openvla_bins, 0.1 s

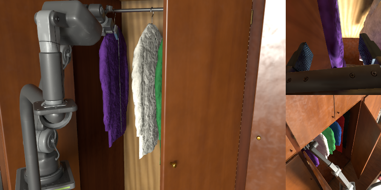R -184 -310 1356, 16 42 89, 98 5 -19, 94. Camera 1417, 0 -97 -24

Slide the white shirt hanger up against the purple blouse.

124 131 113 124 128 129 255
